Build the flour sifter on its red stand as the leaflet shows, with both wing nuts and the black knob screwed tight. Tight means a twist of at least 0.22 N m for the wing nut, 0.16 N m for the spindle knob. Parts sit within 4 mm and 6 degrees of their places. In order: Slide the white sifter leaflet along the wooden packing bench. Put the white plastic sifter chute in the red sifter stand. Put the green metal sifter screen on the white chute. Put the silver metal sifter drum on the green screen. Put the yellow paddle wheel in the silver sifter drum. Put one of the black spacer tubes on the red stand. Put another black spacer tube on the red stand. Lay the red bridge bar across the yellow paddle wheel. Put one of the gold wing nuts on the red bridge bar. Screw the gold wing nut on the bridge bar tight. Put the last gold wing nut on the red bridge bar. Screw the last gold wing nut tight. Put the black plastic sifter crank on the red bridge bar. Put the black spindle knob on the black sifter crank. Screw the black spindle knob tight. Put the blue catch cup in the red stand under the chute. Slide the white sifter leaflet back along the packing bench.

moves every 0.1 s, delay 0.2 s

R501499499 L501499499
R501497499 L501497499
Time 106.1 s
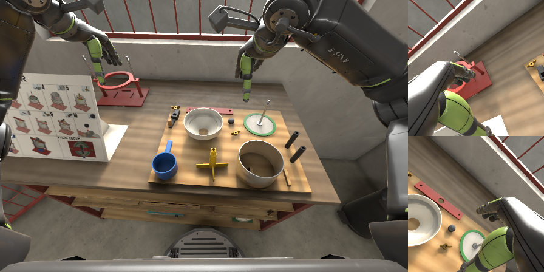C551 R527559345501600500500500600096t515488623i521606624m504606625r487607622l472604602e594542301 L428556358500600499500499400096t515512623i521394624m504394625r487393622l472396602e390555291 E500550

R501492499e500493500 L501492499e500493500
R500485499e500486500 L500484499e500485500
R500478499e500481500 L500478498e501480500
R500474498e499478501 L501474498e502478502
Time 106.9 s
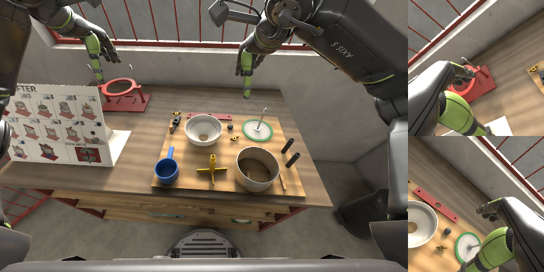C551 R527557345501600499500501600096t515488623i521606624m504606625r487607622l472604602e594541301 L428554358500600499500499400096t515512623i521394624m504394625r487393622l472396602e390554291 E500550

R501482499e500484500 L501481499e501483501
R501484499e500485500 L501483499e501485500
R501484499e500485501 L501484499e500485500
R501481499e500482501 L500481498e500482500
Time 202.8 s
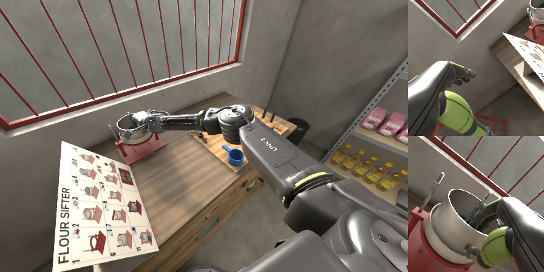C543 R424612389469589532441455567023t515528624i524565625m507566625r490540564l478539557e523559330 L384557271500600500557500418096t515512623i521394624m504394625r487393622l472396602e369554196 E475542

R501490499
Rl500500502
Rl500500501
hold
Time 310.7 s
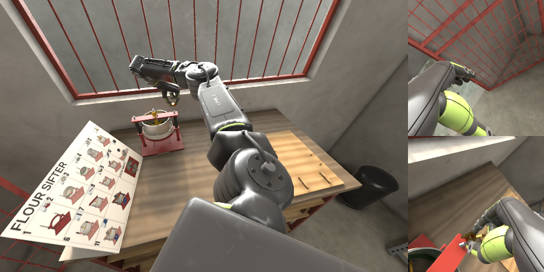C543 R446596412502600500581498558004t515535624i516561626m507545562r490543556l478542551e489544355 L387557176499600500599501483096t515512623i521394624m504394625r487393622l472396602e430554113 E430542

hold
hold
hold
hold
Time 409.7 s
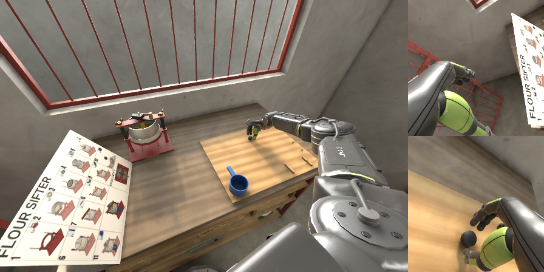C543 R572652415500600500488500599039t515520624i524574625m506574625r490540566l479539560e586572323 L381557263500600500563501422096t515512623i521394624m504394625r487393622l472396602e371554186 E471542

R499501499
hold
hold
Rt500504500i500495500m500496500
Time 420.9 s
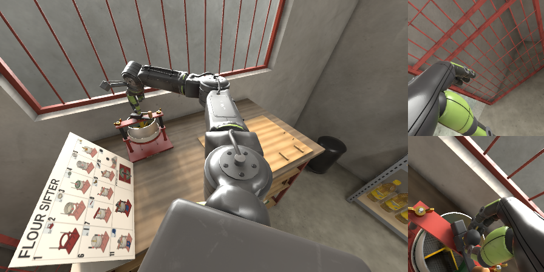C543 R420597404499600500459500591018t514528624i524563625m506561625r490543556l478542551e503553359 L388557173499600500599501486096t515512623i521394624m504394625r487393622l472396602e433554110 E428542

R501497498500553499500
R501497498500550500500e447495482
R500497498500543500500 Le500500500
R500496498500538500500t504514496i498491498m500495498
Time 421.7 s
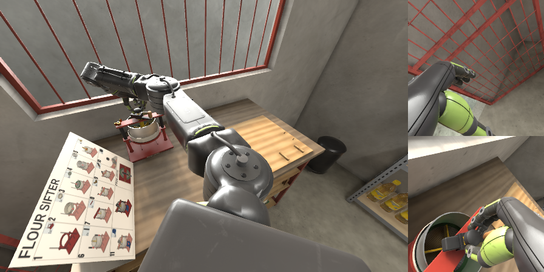C543 R421597403499600501572500569020t513527624i524563625m506562625r490543556l478542551e471552348 L388557173500600500599500486096t515512623i521394624m504394625r487393622l472396602e434553110 E428542

Rt501494500i500508500m500510500r500498503l500500502
R501499499500497499500t502495500i500506500m500508500r500498506l500499503
R501500500500484499500t502498500r500498506l501497504
R501500500500470500500m500501500r500500503l501498505
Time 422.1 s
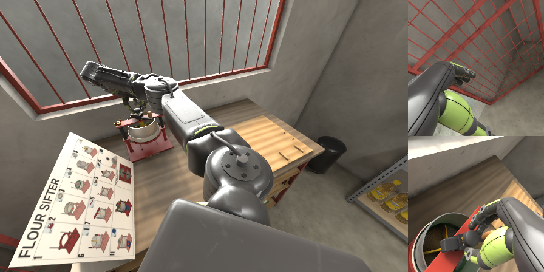C543 R421597403499600501572500570033t514522624i524570625m506570625r490541558l478542552e470551348 L388557173499600500599501486096t515512623i521394624m504394625r487393622l472396602e433553110 E428542

R502499500499461501500t500501500r500500502l500500503
R502499500499453500500r500500502l500500503
R502499500499447500500r500499503
R500499500500443500500r500500502
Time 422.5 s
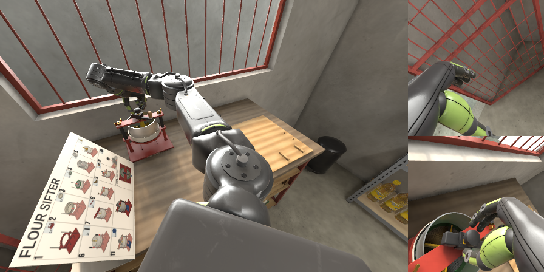C543 R421597403500600500541500591036t515521624i524572625m506572625r490541562l479539557e484552355 L388557173500600500599500486096t515512623i521394624m504394625r487393622l472396602e434553110 E428542

R499499499500444501500r500500502l500500501
R500499499499447501500e533501503
R500499500499451501500
R499498500500455501500
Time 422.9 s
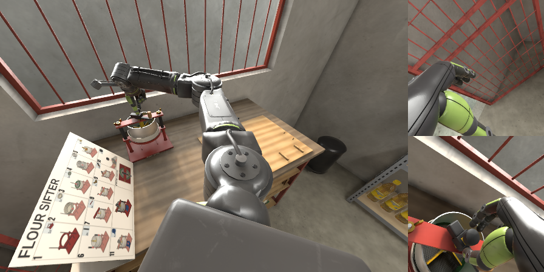C543 R420597404501600500453500588036t515521624i524572625m506572625r491540565l479539559e506554360 L388557173499600500599501486096t515512623i521394624m504394625r487393622l472396602e433553110 E428542

R500499500500458501500
R500498500500458501500t500503500i500498500m500498500
R499498499500459501500t500505500i500495500m500495500
R499499499500461500500t500505500
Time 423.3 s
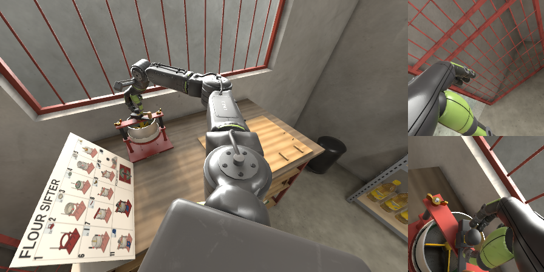C543 R420597404500600500409500541036t515521624i524572625m506572625r491540566l478539559e508556360 L388558173499600500599501486096t515512623i521394624m504394625r487393622l472396602e433554110 E428542

R500499499500462500500t500505500i500495500m500495500
R500498499500472500500t500505500i500495500m500495500
R500498498500487500500t500499500i500495500m500495500
Ri500495500m500495500
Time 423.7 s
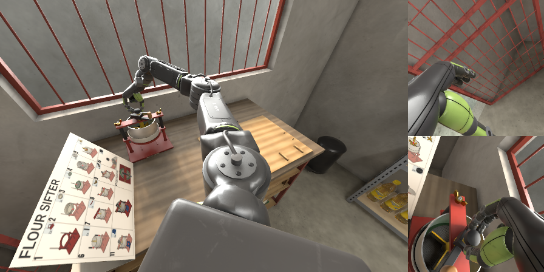C543 R420598404500600500400500492026t515526625i524567625m506567625r491540566l478539559e498556359 L388558173499600500599501486096t515512623i521394624m504394625r487393622l472396602e433554110 E428542

R502498499501500500500t500500499i499500500m500498500
Rt501510498i499498499m500499499
Rt501517496i499495498m500496498r500500497l501500498
R501499499500500500500t502521495i499491497m500492496
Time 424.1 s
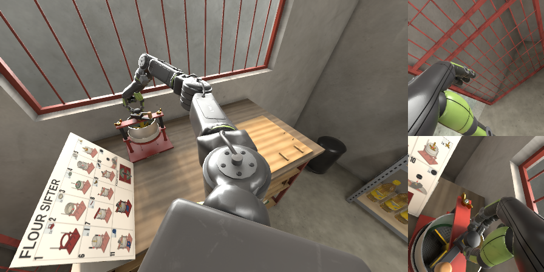C543 R419597404500600500402500480024t515524625i524563626m506563626r491540566l478539559e493556358 L388558173499600500599501486096t515512623i521394624m504394625r487393622l472396602e434553110 E428542

R500498499t501518495l501500497
R500498499500504500500i498491497r500500497
R501498499500518500500l500500498e525498505
R502498499501531500500r499500497l500500498 Le498501502
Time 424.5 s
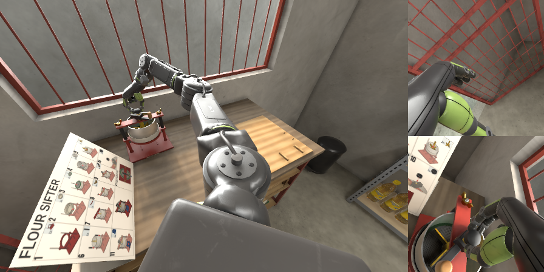C543 R419598404500600500402500481020t515528624i524563625m506563625r491540563l479539557e494556358 L388558173499600500599501486096t515512623i521394624m504394625r487393622l472396602e433553110 E428542

R502499498500538500500
R502499498500541500500r500500497l500501498
R502499498500542500500
R502499498500543500500t503517495r500501498l500501498e506495499
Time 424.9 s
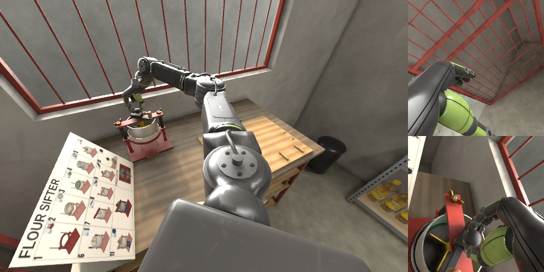C543 R420597404500600500402500519020t514528624i524563625m506563625r490540560l479539555e506555360 L388557173500600500599500486096t515512623i521394624m504394625r487393622l472396602e433553110 E428542

R502499498500543500500
R501499499500545500500
R501499499500547500500t504517495r500501499l500501499
R501498499500549500500e467495496
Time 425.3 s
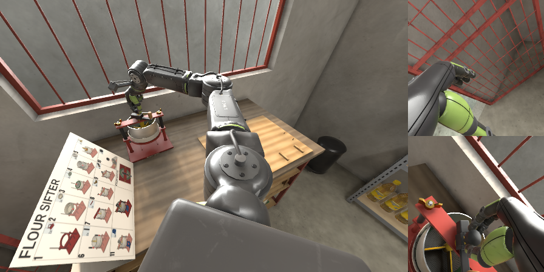C543 R420598404500600500438500578020t514529624i524563625m506563625r490541558l478541552e507554360 L388557173499600500599501486096t515512623i521394624m504394625r487393622l472396602e433553110 E428542

R501498499500550500500 Le498502501
R501498499500549499500r499501499
R502498498500549499500e449497486
R501498498500547499500
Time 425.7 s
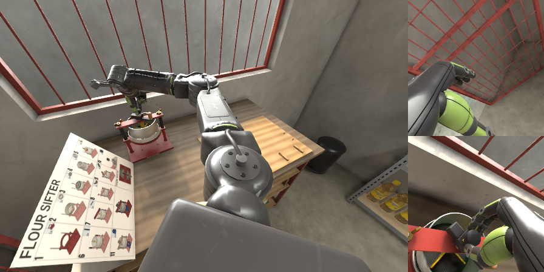C543 R420598404499600501504500600020t515528624i524563625m506563625r490541557l478542551e492553357 L388558173499600500599501486096t515512623i521394624m504394625r487393622l472396602e433554110 E428542

R501498498500544500500t502514496i499492498m500493498r500501499
R502498498499530500500t501506499i499497499m500497499r500501500
Rt500499500i500501500m500501500r500499500
Rt500497500i500503500m500503500r500499500
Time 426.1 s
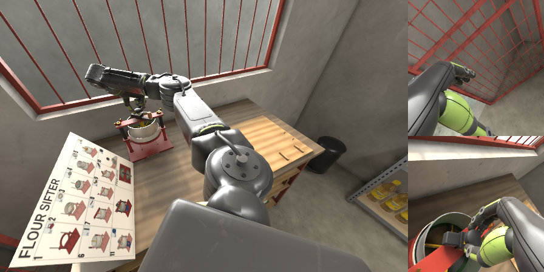C543 R421597403499600501560500580020t515528624i524563625m506563625r490542556l478542551e477552352 L388557173499600500599501486096t515512623i521394624m504394625r487393622l472396602e433554110 E428542

Rt500496500i500504500m500504500
R502499499500499500500t500494500i500507500m500507500r500500503l501498502
R501499499500498500500t500496500r500499504l501498503
R501499500500484500500t500498500r500499507l500498506
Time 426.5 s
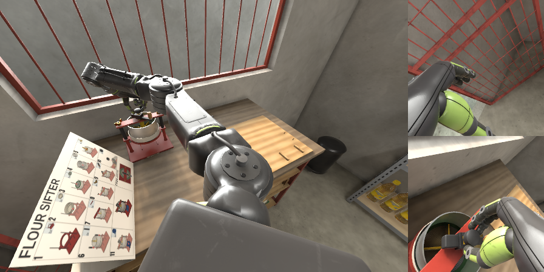C543 R421597403500600500568500574028t515524625i524567625m506567625r490542556l478542551e473552350 L388557173499600500599501486096t515512623i521394624m504394625r487393622l472396602e433554110 E428542

R501499500500466500500e541498518
R503499500500454500500r500500504
R503500500499448500500r500500502l501500502
R501499500499445500500r500500502
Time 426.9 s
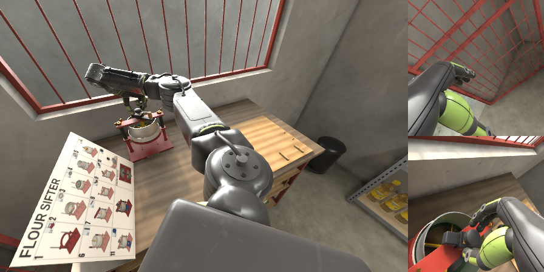C543 R421597403500600501547500588036t515521624i524572625m506571625r490540563l478539557e482552354 L388557173500600500599500486096t515512623i521394624m504394625r487393622l472396602e434554111 E428542

R499499499500444500500
R499499499500446501500r500500501l500500501e537500504
R499499500500450501500
R499498500500454501500
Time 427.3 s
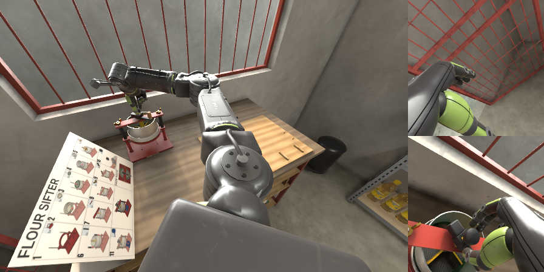C543 R420597404501600500460500592036t515521625i524572625m506572625r490540565l479539559e505553360 L388557173499600500599501486096t515512623i521394624m504394625r487393622l472396602e433553111 E428542

R500499499499456501500
R500498500499458501500
R500498500500459501500t500506500i499494500m500495500
R499498499500460501500
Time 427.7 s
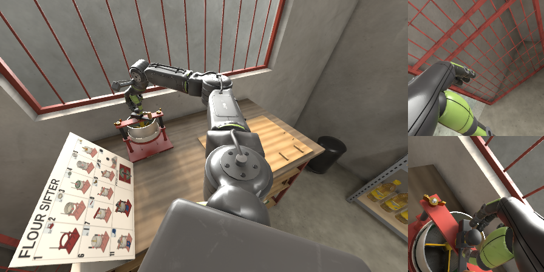C543 R420597404501600500412501547036t515521625i524572625m506572625r490540566l478539560e509554360 L388557173499600500599501486096t515512623i521394624m504394625r487393622l472396602e433554111 E428542

R500498499500461500500i500494500m500495500
R500498499500467500500t500505500i500494500m500495500
R500498498500481501500t499500500i500495500m500495500
R500498499501493501500i500494500m500495500
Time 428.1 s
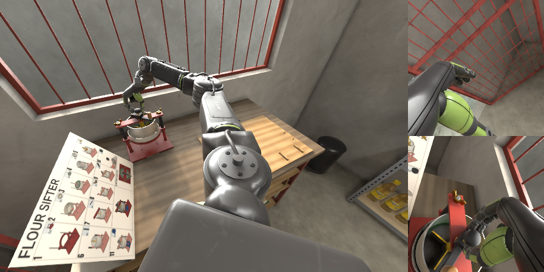C543 R420597404500600500400500491025t516526625i524566626m506566625r490540566l478539560e496555358 L388557173499600500599501486096t515512623i521394624m504394625r487393622l472396602e433554110 E428542

Rm500500499
Rt500510498i500497499m500498499
Rt501517496i499495498m500495498r500500497l501500498
Rt502521494i498492497m499492497
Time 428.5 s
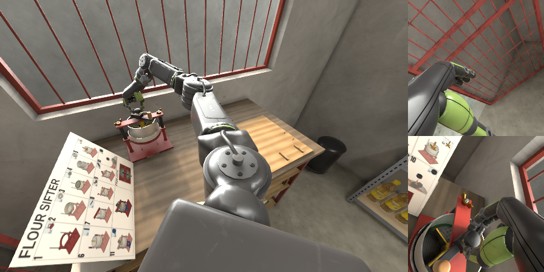C543 R420597404499600500402499480023t515525625i524562626m506563625r490540566l478539560e494555358 L388557173499600500599501486096t515512623i521394624m504394625r487393622l472396602e433554110 E428542

R501498499500506499500r500500497l501501497
R501498499500521499500i498490497m499491497r500500497l501500497
R501498499500534500500l501500498
R502498499500539501500r500500497l500500498e533495504 Le499500501
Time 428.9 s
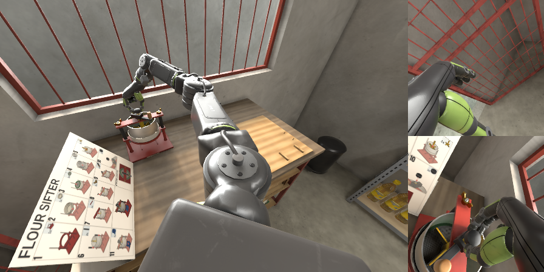C543 R420597404500600500401500483020t516528624i524562626m506563625r490540563l479539557e495555358 L388557173499600500599501486096t515512623i521394624m504394625r487393622l472396602e433554110 E428542

R502499499500541500500
R502499498500543500500t501518495r500501497l500500498
R501499498500542500500
R501499498500543500500r500501498l500501498
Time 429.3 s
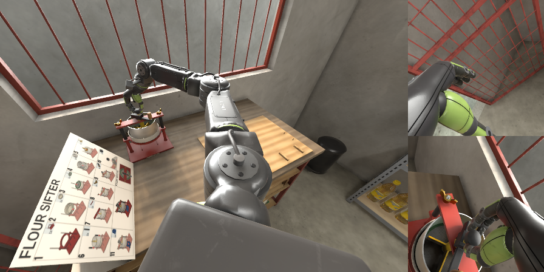C543 R420598404500600500410500544019t515528624i524562626m505563625r490540560l479540554e509554360 L388558173499600500599501486096t515512623i521394624m504394625r487393622l472396602e433554110 E428542

R502499499500546500500
R502498499500548500500e474494497
R502498499500549500500r500501499l500501499
R502498499500550499500
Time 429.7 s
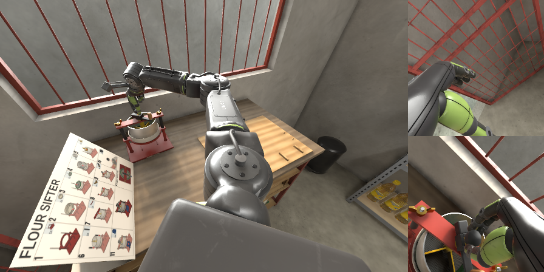C543 R420598404499600500455499589019t515528624i524562626m505563625r490541557l478540552e504553360 L388558173499600500599501486096t515512623i521394624m504394625r487393622l472396602e433554111 E428542

R502498499500550499500
R501498499500548500500t503519495r499501499l500501499
R501498499500546500500
R502498498499541500500t502514496i499493497m500494497
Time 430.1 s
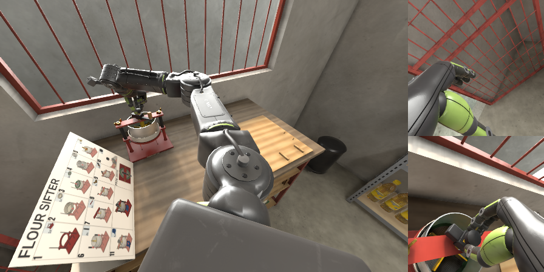C543 R421597404500600501526499597019t515528625i524561626m505563625r490542557l478541551e486552356 L388557173499600500599501486096t515512623i521394624m504394625r487393622l472396602e433554111 E428542

R502498498500525500500t500505499i500498499m500498499r501500500l500499500
R502498498t499499500i500501500m500501500r501499501l500499501
R502498498500501500500t500497500i500503500m500503500
Rt500495500i499505500m500505500
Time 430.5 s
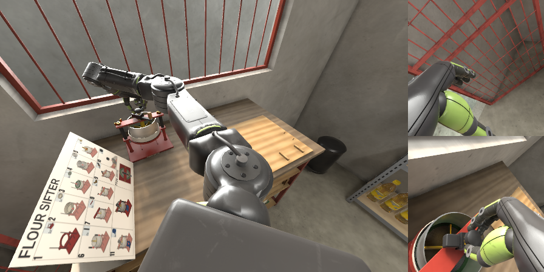C543 R421597403500600501568500574021t515527625i524562625m505564625r490543556l478542551e474552350 L388557173500600500599500486096t515512623i521394624m504394625r487393622l472396602e433554111 E428542

R501498499500499500500t500493500i500510500m500508500r500499504l501498502
R501499499500495500500t500496500i499509500l501498503e502496503
R501499500500480500500t500499500i500504500m501503500l501499505
R501499500500463500500r499499505
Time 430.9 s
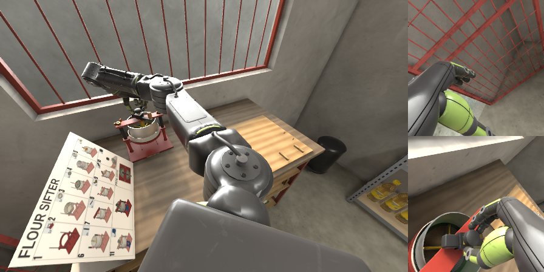C543 R421597403500600500567500574031t515522625i524568626m505569625r491541558l478541552e473552350 L388557173499600500599501486096t515512623i521394624m504394625r487393622l472396602e433554111 E428542

R503500500500453500500l501499503
R502499500499448500500r500500504l500500502
R501499500499445500500r500500502l500500502
R500499500500444501500e543502507
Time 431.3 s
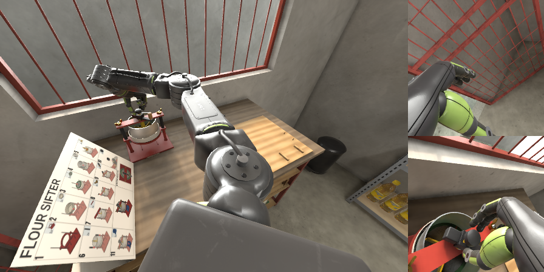C543 R421598403500600500517500599036t515521625i524572626m506572625r490540564l479539558e494553358 L388558173500600500599500486096t515512623i521394624m504394625r487393622l472396602e433554110 E428542

R499499500500446501500r500500501
R499499499500451501500
R500499499500455501500
R500498500500456501500
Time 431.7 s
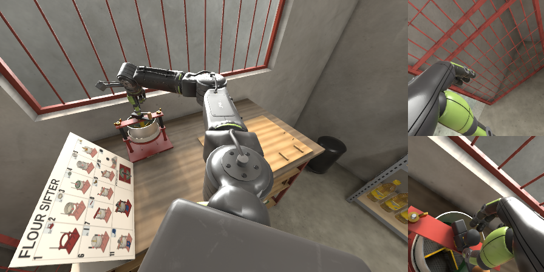C543 R420598404501600500441500581036t515521625i524572626m506572625r490540566l478539559e508554360 L388557173499600500599501486096t515512623i521394624m504394625r487393622l472396602e432554111 E428542

R500498500499458501500
R499498500499459501500t500507500i500494500m500495500
R499498499500460500500
R500498499501461500500t500507500i500494500m500495500
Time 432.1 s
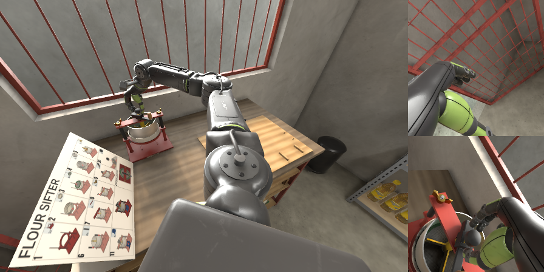C543 R420598404500600500407500537036t515521625i524572626m506572625r490540566l479539559e509555360 L388557173499600500599501486096t515512623i521394624m504394625r487393622l472396602e432554111 E428542

R500498499500469501500t500501500i500494500m500495500
R500498499500484501500t500500499i500494500m500495500
Rt500500499i500494500m500495500
Ri500498499m500495500
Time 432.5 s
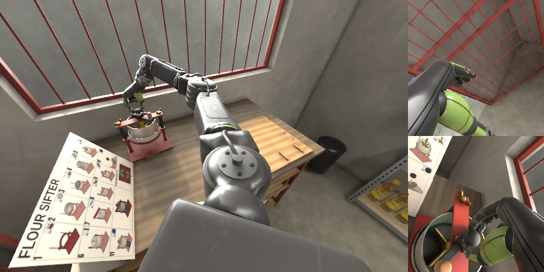C543 R420598404499600499402499482024t515525625i524564626m506565625r490540566l479539559e494556358 L388557173499600500599501486096t515512623i521394624m504394625r487393622l472396602e433554111 E428542

Rm500494500
Rt500508499i499495499m500498499r500500499
Rt501515497i499492498m499495497r500500497l500501498
Rl501500497
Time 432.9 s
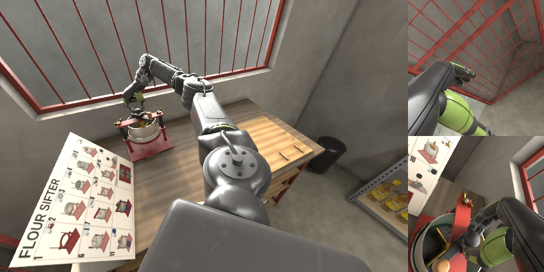C543 R420598404499600500402499481022t515524625i524562625m507561626r490540566l479539559e494556358 L388557173499600500599501486096t515512623i521394624m504394625r487393622l472396602e433554111 E428542

R501499499500507499500t500515496i499491497m500493497r500500497l501501497
R501499499500522499500m500493497r500500497l501501498
R501499499501534500500t501515496i498492498r500500497l500500498
R502499499501539501500r500500497l500500498
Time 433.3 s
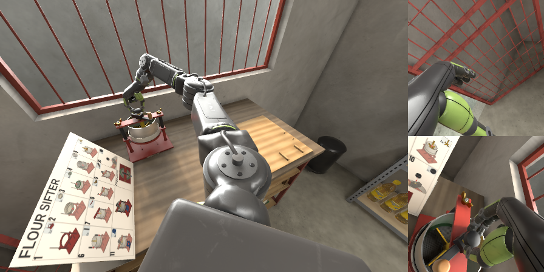C543 R420598404500600500401500484020t515526625i524560626m506561625r490540563l479540556e496556358 L388557173499600500599501486096t515512623i521394624m504394625r487393622l472396602e433554111 E428542

R502499499500541501500t503517496i498492498m499492497r500500497l500500498
R501499499500542500500t503519495i498490497m499491496l500501498
R501499499500543500500m500490496r500501498l500501498
R501499498500543500500m500490496l500501498
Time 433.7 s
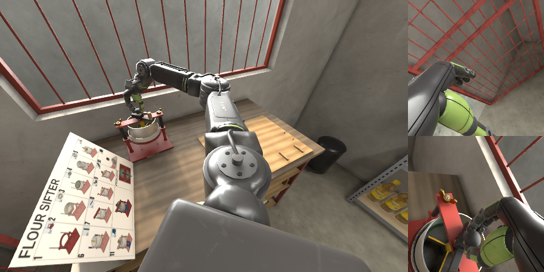C543 R420598404500600500411500545019t514527624i524560626m506562625r490540559l479540553e509555360 L388557173499600500599501486096t515512623i521394624m504394625r487393622l472396602e432554111 E428542

R501499498500546500500r500501498e482496498
R501499499500548500500
R501499499500549500500
R501499499500549499500t504519495r499502499e457496492
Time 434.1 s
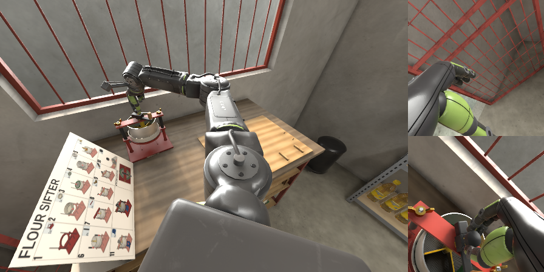C543 R420598404499600500449499586019t514527625i524560626m506562625r490541557l478541551e507555360 L388557173499600500599500486096t515512623i521394624m504394625r487393622l472396602e433554111 E428542

R501499498499549499500
R501498498500549499500e449494484
R501498498500548499500
R501498498500542500500t502513497i499494498m500494498
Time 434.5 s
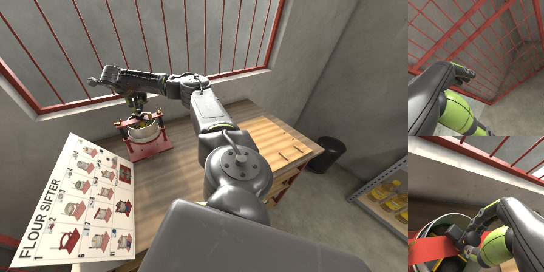C543 R420598404499600500518500598019t515526625i524559626m506561625r490543556l478541551e490554357 L388558173499600500599501486096t515512623i521394624m504394625r487393622l472396602e433554111 E428542

R502498497499523500500t500503499i500498499m500499499
R502498497t500499500i500502500m500502500
Rt500497500i500503500m500503500
Rt500494500i500508500m500507500r500499501l500500501
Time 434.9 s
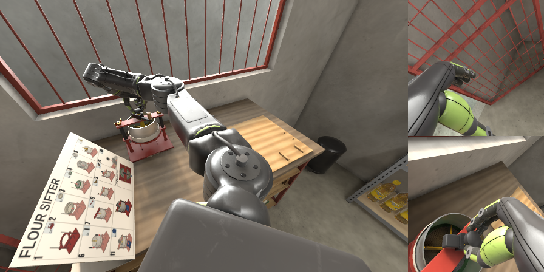C543 R421598404499600501567500574021t515525625i525560626m507562626r490543556l478541551e474552350 L388557173500600500599500486096t515512623i521394624m504394625r487393622l472396602e433554111 E428542

Rt500492499i500513499m500509499r500498504
R501499498500493500500t500496500i499510500m500507500r500499503l501498505
R501500499500476500500t500501500i499504500r500499507l500499503
R502500500500461500500t500504500r500499505l501497504e544498519
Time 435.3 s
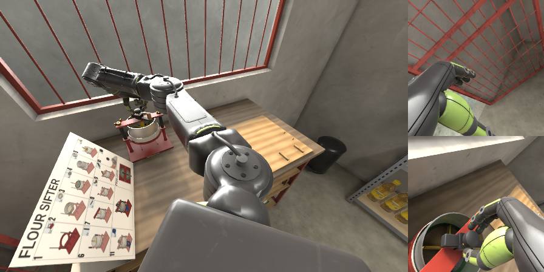C543 R421597403500600500566500575037t515518624i525571625m506570625r490541558l478541552e475552351 L388557173499600500599501486096t515512623i521394624m504394625r487393622l472396602e433554111 E428542

R502499501500452500500r500500504l501498503 Le501498500
R502499500499447500500r500500502l501499503
R501498500499444500500r500500502
R500500499500445500500
